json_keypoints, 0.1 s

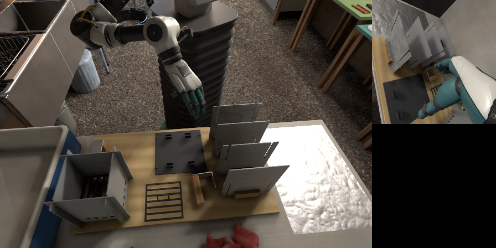R 389 -327 240, 3 -10 -99, 97 24 0, 96, tips 15 -12 123, 21 106 124, 4 106 125, -13 107 122, -28 104 102. Base. Camera 769 -594 710, -52 35 -78, 57 82 0
{"arm": {"points": [385.5, -314.3, 359.4, 332.4, -340.8, 240.1, 445.0, -312.7, 240.1], "thumb": [15.0, -12.0, 123.1], "index": [21.1, 105.6, 124.2], "middle": [4.0, 106.3, 125.3], "ring": [-12.5, 106.7, 121.6], "little": [-28.1, 104.4, 102.2]}, "base": [0.0, 0.0, 0.000]}

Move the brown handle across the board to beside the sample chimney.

{"arm": {"points": [396.9, -320.7, 355.6, 353.5, -362.1, 236.6, 460.5, -317.4, 238.5]}, "base": [0.0, 0.1, 0.001]}
